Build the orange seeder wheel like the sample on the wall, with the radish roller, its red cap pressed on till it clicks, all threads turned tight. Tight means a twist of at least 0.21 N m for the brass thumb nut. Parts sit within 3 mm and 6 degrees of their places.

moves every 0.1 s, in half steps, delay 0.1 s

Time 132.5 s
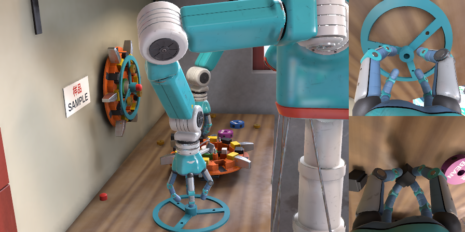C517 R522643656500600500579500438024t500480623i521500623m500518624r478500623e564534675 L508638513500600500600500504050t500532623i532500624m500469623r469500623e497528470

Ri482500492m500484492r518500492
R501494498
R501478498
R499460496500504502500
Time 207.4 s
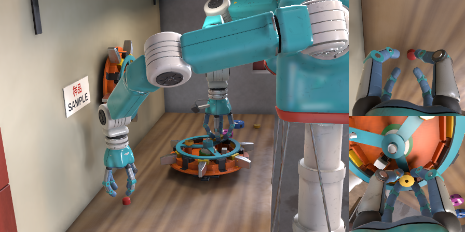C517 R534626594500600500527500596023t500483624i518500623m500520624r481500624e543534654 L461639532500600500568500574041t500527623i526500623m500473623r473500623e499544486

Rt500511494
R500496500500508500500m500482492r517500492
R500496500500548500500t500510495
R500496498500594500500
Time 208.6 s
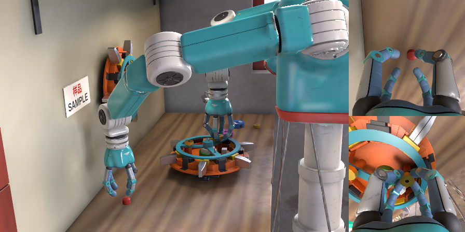C517 R534626595501600500589499454021t500484622i517500623m500518623r483500623e550547660 L461639532500600500568500574041t500527623i526500623m500473623r473500623e499544486

R499496494500618500500
R497496495500618500500
R497496495500618500500
R497496495500618500500
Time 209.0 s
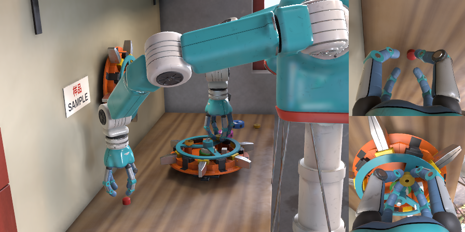C517 R534626595501600500522500402021t500483622i517500623m500518623r483500623e553553661 L461639532500600500568500574041t500527623i526500623m500473623r473500623e499544486

R497496495500620502500
R497496495500618502500
R497496495498618500500
R495496495498618500500
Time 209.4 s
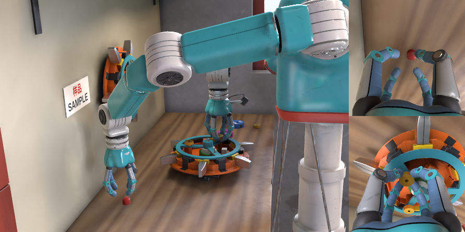C517 R534626595501600500439501421021t500483623i517500623m500517623r483500623e557561662 L461639532500600500568500574041t500527623i526500623m500473623r473500623e499544486

R495496495500618500500m500485492r515500492e517536494
R495496495500618500500
R495496495500618502500
R495494495500620502500
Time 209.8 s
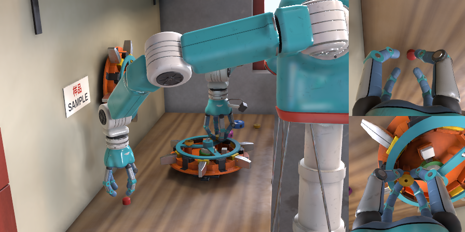C517 R534626595501600500400501497021t500482623i516500623m500516623r482500623e562569661 L461639532500600500568500574041t500527623i526500623m500473623r473500623e499544486

R497494495499620502500
R495496495499618502500e525540484
R495494495498618500500i486499493r517499492
R497494495498610500500t500509496i490499495m500489494r513499494
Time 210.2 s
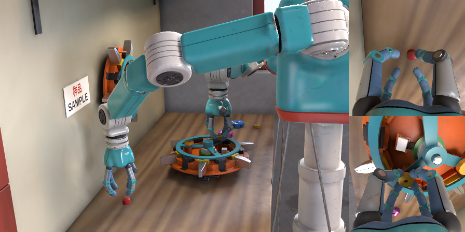C517 R534626595501600501434500575021t500482623i515500622m500517623r481500623e567579658 L461639532500600500568500574041t500527623i526500623m500473623r473500623e499544486

R497494495499574502500t500503499i497500498m500496498r505500498
R497494495499524502500t500499500i501500500m500501500r499500500
R497494495500460502500t500497500i502500500m500501500r498500500
R499496496500408502500t500496500i504500500m500502500r498500500
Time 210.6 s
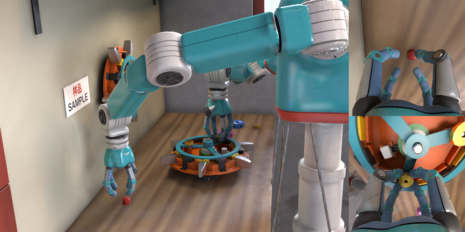C517 R534626594500600500468500595024t500482623i516500622m500520624r478500624e571585655 L461639532500600500568500574041t500527623i526500623m500473623r473500623e499544486

R500496498500384502500i504500500m500502499r499500499
R500496500500378500500e468450520
R502498500500380500500
R502498500500382500500m500501500
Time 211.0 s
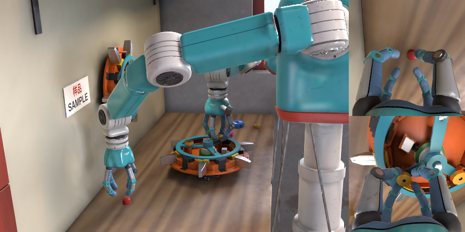C517 R534626594500600500408500539030t500478623i520500622m500521623r476500623e566576659 L461639532500600500568500574041t500527623i526500623m500473623r473500623e499544486

R504498499500380500500
R502498501500380502500
R502498501500382502500
R502498500500382500500
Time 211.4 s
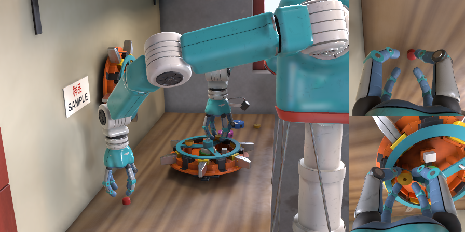C517 R534626594500600500412500453031t500477623i520500622m500522623r476500623e560567661 L461639532500600500568500574041t500527623i526500623m500473623r473500623e499544486

R500496500500380500500
R500496500500380500500t500502499
R502498500500382502500
R502498500500382502500
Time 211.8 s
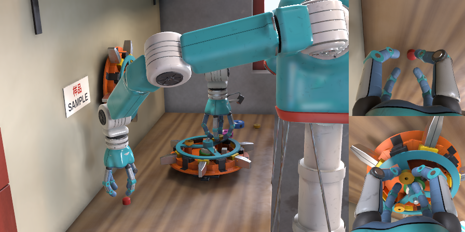C517 R534626594500600500480500402030t500478623i521500623m500522623r476500623e556559662 L461639532500600500568500574041t500527623i526500623m500473623r473500623e499544486

R502498501500380500500
R502498501500380500500t500499500
R502498500500382502500t500499500
R502496500500382502500i498500499
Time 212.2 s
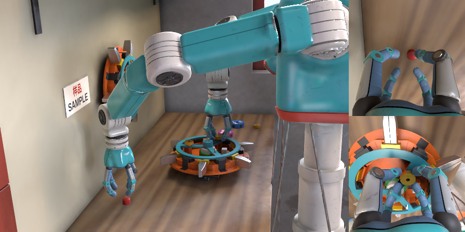C517 R534626594500600500563500423030t500478622i522500623m500522623r476500623e552552661 L461639532500600500568500574041t500527623i526500623m500473623r473500623e499544486

R502496500500380500500i498500499
R502498500500380500500
R502498500500382500500i498500500
R502498500500382500500
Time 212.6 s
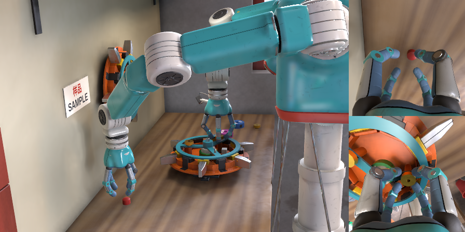C517 R534626594500600500600500500031t500478622i521500622m500522623r476500623e548545659 L461639532500600500568500574041t500527623i526500623m500473623r473500623e499544486

R502498500498380500500i501500500m500501500
R502498500498380500500t500502501i498500501m500496500r504500500
R502496501500382502500t500503501i497500501m500500501r505500500
R502496501500390502500t500504500m500501500r505500500
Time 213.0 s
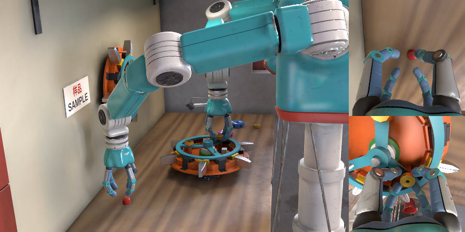C517 R534626594500600500563500577029t500479623i520500623m500521623r478500623e545538656 L461639532500600500568500574041t500527623i526500623m500473623r473500623e499544486

R502498500500426500500t500505500i495500500r505500500
R502498500500468500500t500505500i494500500r501500500
R502498500500490500500t500500499i497500499m500499500r502500499
R502498501t500503498i492500496m500492498r510500496
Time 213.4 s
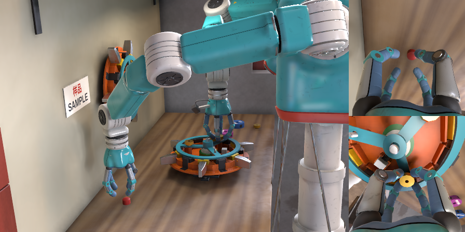C517 R534626594500600500523500597026t500483624i517500625m500523623r479500624e543534654 L461639531500600500568500574041t500527623i526500623m500473623r473500623e499544486

Rt500508495i486500492m500486494r516500492
Rt500507497i487500494m500489496r514500494
R502498501500510500500t500508496i486500492m500488494r516500492
R502496501500550500500t500509496i484500492m500486494r518500492
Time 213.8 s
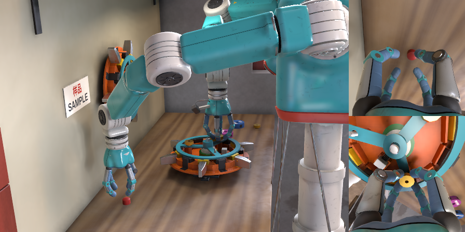C517 R534626594500600500525500597023t500484622i516500623m500520622r481500623e543534654 L461639531500600500568500574041t500527623i526500623m500473623r473500623e499544486

R502496500500592500500i483500491m500485493r518500491
R502496500500614500500
R504496499500618500500r518500491
R503496497500618500500e510524508
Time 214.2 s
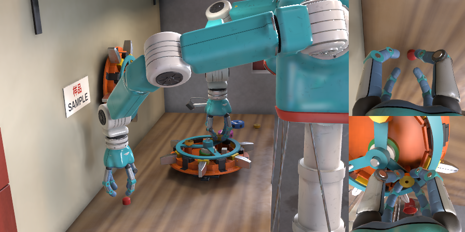C517 R533626594500600500579500561022t500484622i516500623m500520622r481500623e545538657 L461639532500600500568500574041t500527623i526500623m500473623r473500623e499544486

R503496495500618500500
R503496495500618500500
R502496493500618500500
R501496494500618498500
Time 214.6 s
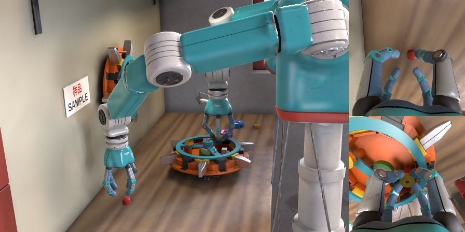C517 R534626595500600501598500479022t500484622i516500623m500520622r481500623e548544659 L461639532500600500568500574041t500527623i526500623m500473623r473500623e499544486

R500496492498618500500
R500496492498620500500
R498496492498618500500
R498496492500618500500m500487494r515500493
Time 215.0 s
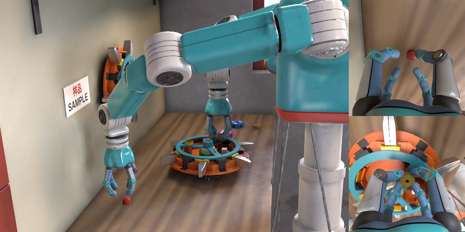C517 R534626595501600500536500407022t500484622i517500623m500519622r483500623e553553661 L461639532500600500568500574041t500527623i526500623m500473623r473500623e499544486

R496496493500618500500
R496496493498618500500
R496496493499618502500e516532500
R494496493500618502500e513532495
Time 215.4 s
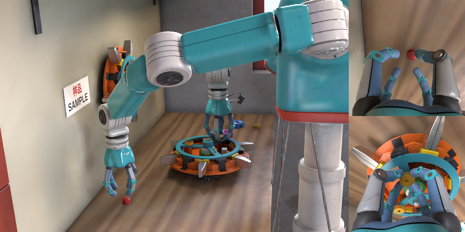C517 R534626595501600500461500408022t500483623i517500623m500518622r482500623e556559662 L461639532500600500568500574041t500527623i526500623m500473623r473500623e499544486

R494496493500618500500t500510495i481499490m500489495r515499493e517536496
R495496495498620500500e521538495
R495496495499620502500
R495496495499618502500i482499490r516499492
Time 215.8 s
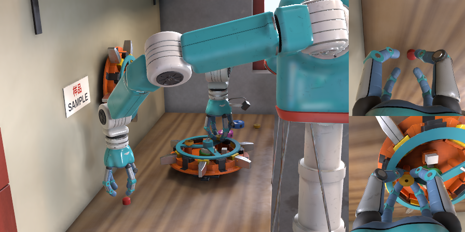C517 R535626595501600500404501472022t500483623i517500623m500518622r482500623e560567661 L461639532500600500568500574041t500527623i526500623m500473623r473500623e499544486

R495496495499618502500i482498490r516498492
R495496495500618500500t500511495i483498491r516498492
R495494495500618500500i483498491r516498492
R495494495499618502500i483498491r516498492e522540482
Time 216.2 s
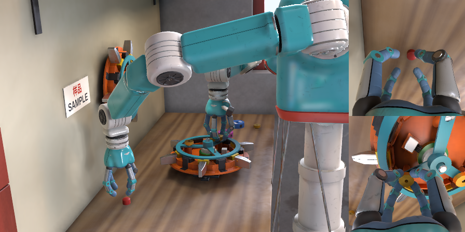C517 R535626595501600500417501556021t500483623i516500623m500518622r481500623e566576659 L461639532500600500568500574041t500527623i526500623m500473623r473500623e499544486

R495494495499612502500t500508496i487498493m500492496r513498494
R495494495499574502500t500502499i496499498m500497499r505499498
R495494495500524502500t500499500i501500500m500501500r499500500
R497494497500460502500t500497500i503500500m500501500r499500500
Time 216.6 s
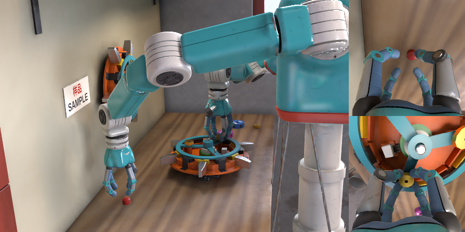C517 R534626594501600500468500595023t500483623i516500623m500519622r480500623e571584656 L461639532500600500568500574041t500527623i526500623m500473623r473500623e499544486

R497496497500408502500t500496500i504500500m500502500r498500500
R500498498500384502500i504500500m500502499r499500499
R500498500500380500500t500498500m500501500
R502498500500380500500m500499500
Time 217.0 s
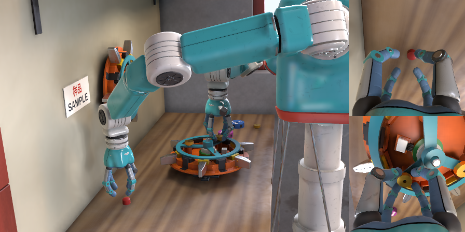C517 R534626594500600500417500555029t500479623i520500623m500521622r476500624e567578658 L461639532500600500568500574041t500527623i526500623m500473623r473500623e499544486

R502498500500380500500m500499500
R502496500500380500500
R500496502500382502500e475454508
R500498500499382502500
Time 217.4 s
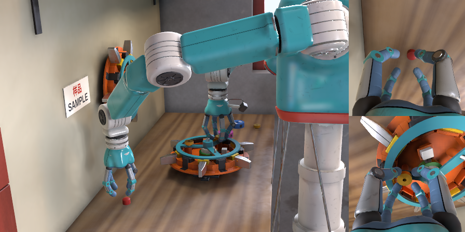C517 R534626594500600500404500470030t500478623i521500623m500521622r477500623e561569661 L461639532500600500568500574041t500527623i526500623m500473623r473500623e499544486

R502498500500382500500
R502498500500380500500
R502498500500380500500
R502498500500382502500t500502499
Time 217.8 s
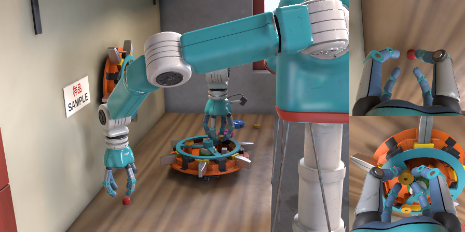C517 R534626594500600500463500407030t500478623i521500623m500521622r477500623e556560661 L461639532500600500568500574041t500527623i526500623m500473623r473500623e499544486

R500496500500382502500
R502496500500380500500t500501500
R502498500500380500500
R502498500500382502500t500499500i498500500
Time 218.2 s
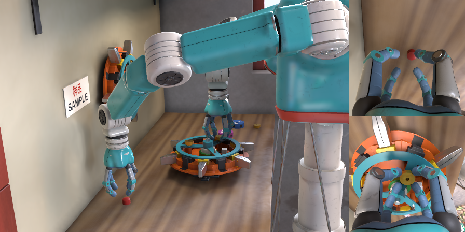C517 R534626594500600500548500412028t500479622i522500623m500521622r477500623e552553661 L461639532500600500568500574041t500527623i526500623m500473623r473500623e499544486

R500496500500382502500
R502496500500380500500
R502498501500380500500i498500499
R502498500500382500500
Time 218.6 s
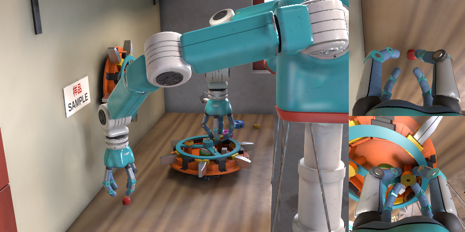C517 R534626594500600500600500493030t500478622i521500623m500521622r477500623e548544659 L461639532500600500568500574041t500527623i526500623m500473623r473500623e499544486

R502498500498382500500
R502498500498380500500i501500500
R502496501500380502500t500502501m500502501r504500500
R500496500500382502500t500503501r505500500
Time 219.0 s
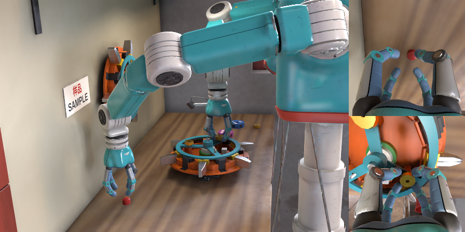C517 R534626594500600500576500565030t500478622i521500623m500522622r477500623e546539657 L461639532500600500568500574041t500527623i526500623m500473623r473500623e499544486

R502498500500390500500t500504501
R502498500500426500500t500505500r505500500
R502496500500468500500t500505500r500500499
R502498501500490500500t500506499r500500499
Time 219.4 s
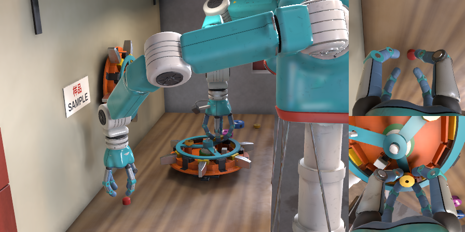C517 R534626594500600500521500598027t500482624i521500623m500523623r480500624e543533653 L461639531500600500568500574041t500527623i526500623m500473623r473500623e499544486

Rt500504498i495500498m500494498r508500497
Rt500508495i488500495m500488495r515500494
R503498503500502500500t500511493i484500492m500483492r519500491
R500498502500510500500t500513493i485500493m500482492r521500490 L502500500
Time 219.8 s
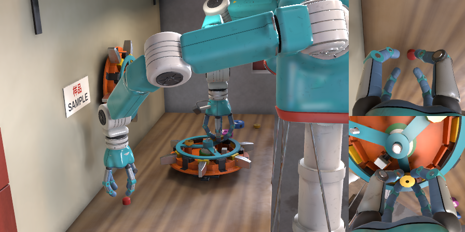C517 R534626594500600500519500598023t500484623i517500621m500521622r481500623e543533653 L461639531500600500568500574041t500527623i526500623m500473623r473500623e499544486

R500496502500550500500t500516491i481500490m500478489r525500486 L512510499
R502496501500594500500t500516491i481500490m500477488r526500485 L520522499t500496500i496500500m500504500r504500500
R502496501502614500500m500477487 L516530498t500495500i495500500m500505500r505500500
R504496501502618500500i482500489 L508530500m500505500r505500500
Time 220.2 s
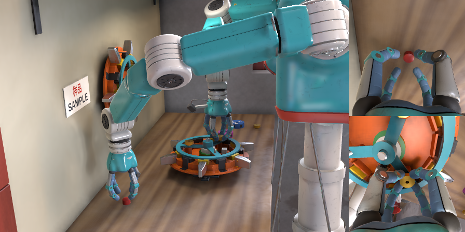C517 R533626594500600500560500580021t500485622i515500621m500520622r482500623e544536655 L463643531500600500568500574037t500525623i525500623m500475623r475500623e499546486

R504496499500620500500m499477487 L504518499t500495500i495500500m500505500r505500500
R503496497500620500500m499477487 Lt500495500i495500500m500505500r505500500
R503496497500620500500 Lt500495500i495500500m500505500r505500500
R503496495500620500500 Lt500495500i495500500m500505500r505500500
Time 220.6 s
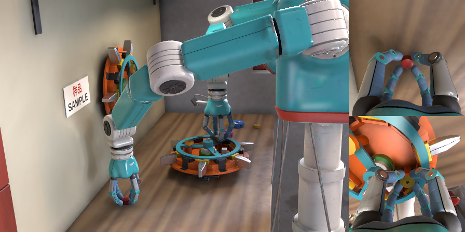C517 R533626595500600501600500505021t500485622i515500621m500520622r482500623e547542658 L464647531500600500568500574025t500519623i519500623m500480623r480500623e500549487

R502496493500620500500m499476487e512528507 Lt500495500i495500500m500505500r505500500
R502496491498620500500m499476487 Lt500495500i495500500m500505500r505500500
R502496491498620500500i481500489m498476487 L501498498t500497499i495500498m500506498r505500498
R500496492498620500500m498476487 Lt500491495i485500492m500515492r515500492
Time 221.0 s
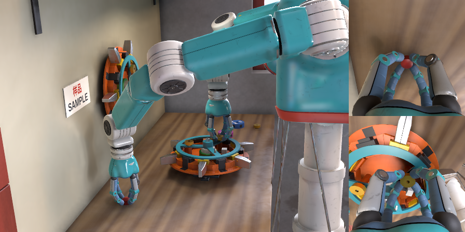C517 R534626595500600500567500426022t500485622i517500621m500520622r483500622e551549660 L464646531500600500568500574019t500515624i516500624m500483624r484500624e500549487

R500496490500620500500m498476487 Lt500484490i477500485m500524485r523500485
R498496490500620500500m498476487 Lt500483489i475500483m500525483r525500483
R498496490498620500500m498477487 Li476500484r524500484
R496496491498620500500i479500488m498477487r524500486e516534500 Lr524500485
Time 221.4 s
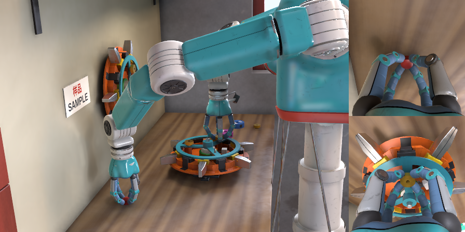C517 R534626595501600501485501401022t500485622i517500621m500520622r483500622e555557662 L464647531500600500568500574016t500514622i514500623m500485623r485500623e500549487

R493496489498620500500m498477487e516534496 Lm500524485
R493496489499618502500m498477487e517536496
R492494492499620502500m498477488
R490494492499620502500m498477488
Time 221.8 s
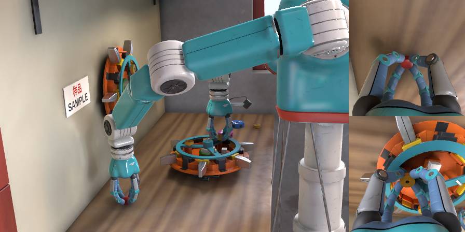C517 R535626595501600501415501448022t500485622i516500621m500520622r482500623e559564662 L464646531500600500568500574016t500514622i514500623m500485623r485500623e500549487

R490496494499620502500i481500489m498477488
R489494497499620502500m498478488
R489494497498620500500m498478488r526500485
R489494499500622502500m498478488e523540484
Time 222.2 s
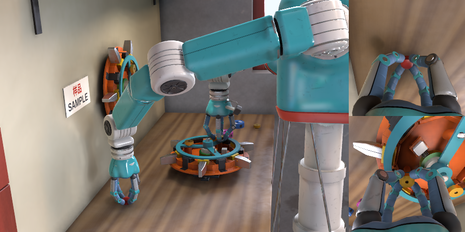C517 R535627594501600500405501532021t500485622i515500621m500520622r481500623e564573660 L464647531500600500568500574016t500514622i514500623m500485623r485500623e500549487

R491494498500622502500m497478488e522538482
R492494500499612502500t499516491m497477488
R494494499499570502500t499515491m497477487
R494494499500528502500t499515491m497477487
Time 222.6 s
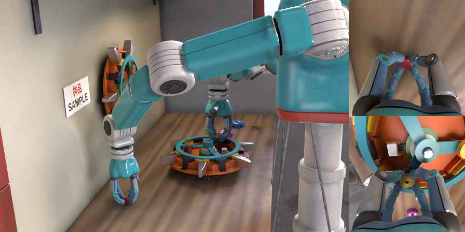C517 R535627594501600500461500592021t500485622i515500621m500520622r481500623e570583656 L464647531500600500568500574016t500514622i514500623m500485623r485500623e500549487

Rt499515491m497477487
Rt499515491m497477487
R496494499499508502500t499518490i479500487m497473484r531500480
R494494499499544502500t499520487i476500483m497470480r534500476
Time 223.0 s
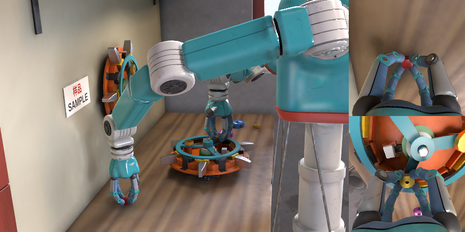C517 R535627594501600500464500593021t500486622i515500621m500520622r481500623e570583655 L464647531500600500568500574016t500514622i514500623m500485623r485500623e500549487

R494494499499574502500t499520487i475500483m496469480
R496494499500558502500t499520487m496469479r535500475
Rt499520487m496469479r534500476
Rt499519487m496469479
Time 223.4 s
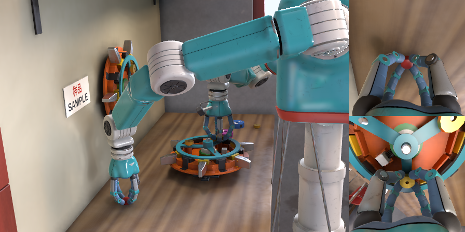C517 R534627594501600501500499600020t500487622i514500620m500520622r481500623e573588653 L464647531500600500568500574016t500514622i514500623m500485623r485500623e500549487

Rt499519487i476500484m496469479
R498494500499502502500t499515491i481500489m498475486r527500484
R498494500499504502500t500505498i493500497m499491497r510500496
R498494500500500502500t500499500i501500500m500501500r499500500
R498494499500466502500t500498500i502500500m500502500r498500500
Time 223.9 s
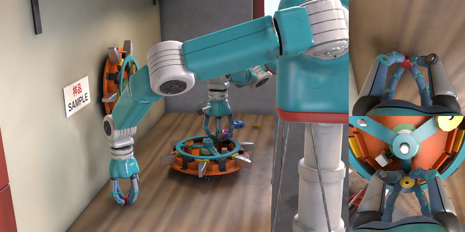C517 R534627594500600500502500600022t500486622i515500621m500521623r480500623e574588653 L464647531500600500568500574016t500514622i514500623m500485623r485500623e500549487

R498494499500426500500t500497500i503500500m500503500r498500500e475466523
R500496500500408500500i503500500r499500500
R500496502500404502500t500503501i500500502m500497500r503500499
R502496501500402502500t500503501r503500499
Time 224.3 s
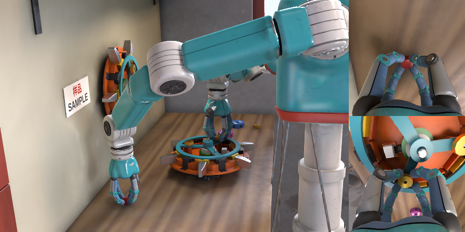C517 R534626594500600500451500587028t500482623i518500621m500524623r476500624e569583656 L464647531500600500568500574016t500514622i514500623m500485623r485500623e500549487

R502498501500408500500t500499500m500496500
R500498502500440500500i496500500m500496500
R499498502500474500500i495500500m500496500
R500498500500492500500m500496500
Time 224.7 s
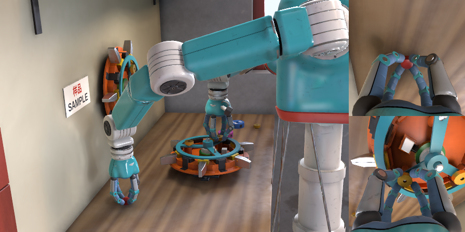C517 R534626594500600500413500549025t500481623i516500623m500519623r476500624e566576659 L464647531500600500568500574016t500514622i514500623m500485623r485500623e500549487

R500498500500506500500i501500500m500496500
R500498500500542500500m500496500
R502498500500574500500i497500499m500499500r504500499
R504498499500558500500t500511495i484500492m500487493r517500493e511518493
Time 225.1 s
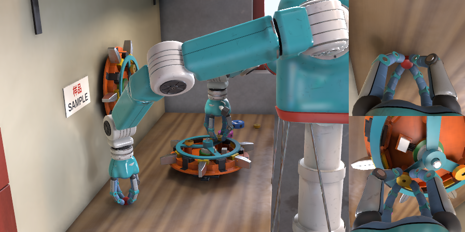C517 R534626594500600500429500571023t500480623i515500623m500516623r476500624e567579658 L464647531500600500568500574016t500514622i514500623m500485623r485500623e500549487

Rt500520489i473500483m500475484r529500484
Rt500524485i468500475m500467475r536500476
Rt500522486i470500477m500468476
R504496499500500500500t500517491i477500484m500475484r529500484
R504496499500504500500t500506497i492500496m500491496r511500496
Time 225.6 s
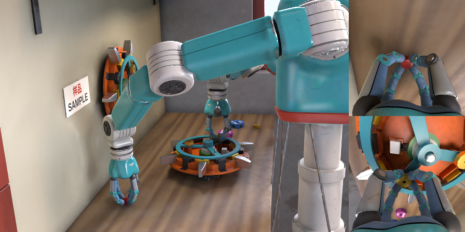C517 R533626594500600500437500577018t500484622i511500622m500515622r477500623e568579657 L464647531500600500568500574016t500514622i514500623m500485623r485500623e500549487

R504496499500498500500t500499500i501500500m500501500r499500500
R504496499500460500500t500498500i502500500m500502500r498500500
R504496499500418500500t500497500i503500500m500503500r497500500
R502498500500398500500t500497500i503500500m500503500r497500500
